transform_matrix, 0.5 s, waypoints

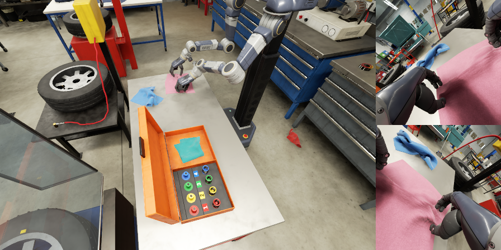R 503 -178 16, 2 0 -100, 100 -5 2, 41, tips 15 18 124, 23 75 125, 6 74 125, -10 40 66, -21 39 60. L 516 24 19, 17 -1 -99, -98 5 -17, 31, tips 14 -23 124, 23 -68 125, 7 -68 125, -10 -40 66, -21 -39 60. Base. Camera 720 992 817, -16 -61 -77, -97 26 -1
right matrix: 0.054 0.998 0.020 0.503 0.999 -0.054 0.000 -0.178 0.001 0.020 -1.000 0.016; gripper: 0.041; thumb: 0.015 0.018 0.124; index: 0.023 0.075 0.125; middle: 0.006 0.074 0.125; ring: -0.010 0.040 0.066; little: -0.021 0.039 0.060
left matrix: -0.052 -0.984 0.170 0.516 -0.999 0.050 -0.012 0.024 0.004 -0.170 -0.985 0.019; gripper: 0.031; thumb: 0.014 -0.023 0.124; index: 0.023 -0.068 0.125; middle: 0.007 -0.068 0.125; ring: -0.010 -0.040 0.066; little: -0.021 -0.039 0.060
base: 0.000 0.000 0.000

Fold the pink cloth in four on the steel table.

right matrix: 0.054 0.998 0.015 0.499 0.999 -0.054 0.001 -0.177 0.002 0.015 -1.000 0.013; gripper: 0.052; thumb: 0.015 0.014 0.124; index: 0.023 0.076 0.125; middle: 0.007 0.082 0.125; ring: -0.010 0.040 0.065
left matrix: -0.052 -0.985 0.167 0.512 -0.999 0.051 -0.011 0.023 0.002 -0.168 -0.986 0.016; gripper: 0.055; thumb: 0.015 -0.006 0.124; index: 0.023 -0.076 0.125; middle: 0.007 -0.076 0.125
